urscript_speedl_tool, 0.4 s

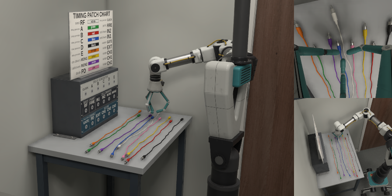R 55 637 1995, 0 100 1, 48 1 -87, 23, tips 0 -18 167, 15 9 167, -16 9 167. Base. Camera 656, 1 26 97, 100 -2 0

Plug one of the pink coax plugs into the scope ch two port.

speedl(in_tool([0.015, 0.006, -0.011, 0.00, 0.02, 1.05]), a=5)
rq_move(222)
set_thumb([0.000, 0.000, 0.000])
set_index([0.000, 0.000, 0.000])
set_middle([0.000, 0.000, 0.000])
set_base([0.000, 0.000, 0.000])
